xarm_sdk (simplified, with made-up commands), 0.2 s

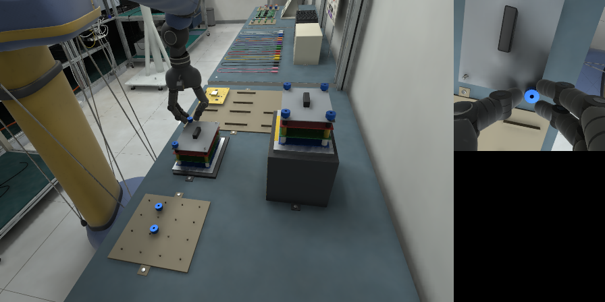R 487 -270 107, 0 0 -100, -99 13 0, 16, tips 0 -20 177, 15 18 178, -15 18 178. Base. Camera 570 -1029 538, 3 78 -62, 99 -10 -7
arm.set_servo_cartesian([486.5, -270.2, 107.4, 179.9, 0.2, -97.4])
arm.set_gripper_position(88)
arm.move_thumb(0.0, -20.2, 176.7)
arm.move_index(15.2, 18.3, 177.7)
arm.move_middle(-15.2, 17.9, 178.0)
base.move(0.0, 0.0, 0.0)

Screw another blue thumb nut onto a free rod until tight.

arm.set_servo_cartesian([486.5, -268.6, 108.1, 179.8, 0.3, -73.9])
arm.set_gripper_position(87)
arm.move_thumb(0.0, -19.4, 176.6)
arm.move_index(15.2, 18.4, 177.6)
arm.move_middle(-15.2, 18.0, 177.9)
